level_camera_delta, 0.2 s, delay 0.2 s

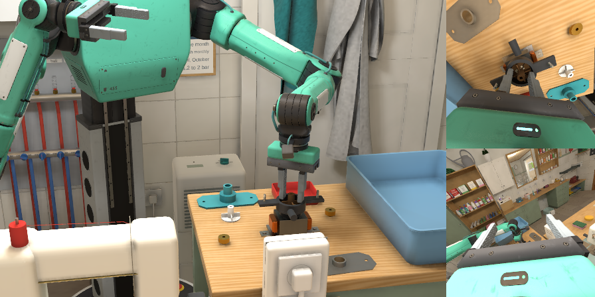R -186 229 1273, 96 7 -26, -27 17 -95, 110. L 159 633 1305, 0 100 -1, -90 0 43, 33. Base. Camera 733, 0 37 93, 100 0 0

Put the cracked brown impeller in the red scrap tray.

R500500500 L500501502500500500500 B500500500
